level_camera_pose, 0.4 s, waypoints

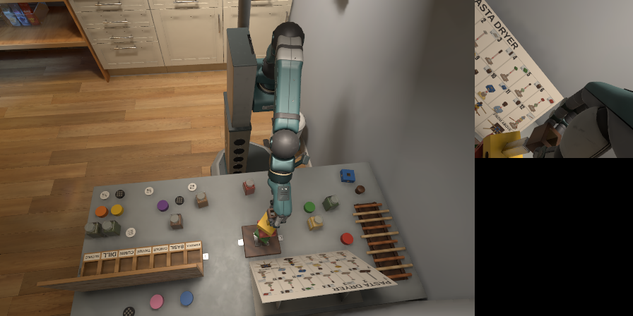R 136 752 251, -16 99 -4, 11 -2 -99, 25, tips 15 25 125, 21 65 125, 3 66 125. Base. Camera 1115, 3 86 51, 100 -3 0
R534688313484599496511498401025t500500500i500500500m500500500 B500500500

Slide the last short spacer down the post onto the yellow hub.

R534692313485599496511498401011t501514497i500492498m501495498
